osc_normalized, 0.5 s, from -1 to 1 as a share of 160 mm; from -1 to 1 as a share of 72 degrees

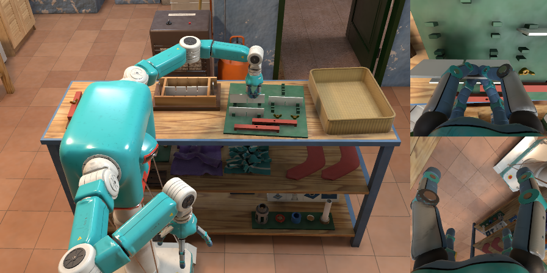R 298 -402 212, 0 0 -100, 0 100 0, 126, tips 0 -73 123, 72 0 123, 0 72 123, -72 0 123. L 537 505 96, -1 0 -100, 76 65 -1, 3, tips 0 8 121, 8 0 122, 0 -8 122, -8 0 122. Base. Camera 429 -1111 1240, -6 75 -65, 100 5 -4

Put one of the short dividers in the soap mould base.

[0.000, 0.000, 0.000, 0.000, 0.000, 0.000, -1.00, 0.000, 0.000, 0.000, 0.000, 0.000, 0.000, 0.000, 0.000, 0.000, 0.000, 0.000, 0.000, -0.297, 0.114, 0.426, 0.001, -0.003, -0.276, 1.00, 0.000, 0.000, 0.000, 0.000, 0.000, 0.000, 0.000, 0.000, 0.000, 0.000, 0.000, 0.000, 0.000, 0.000, 0.000]
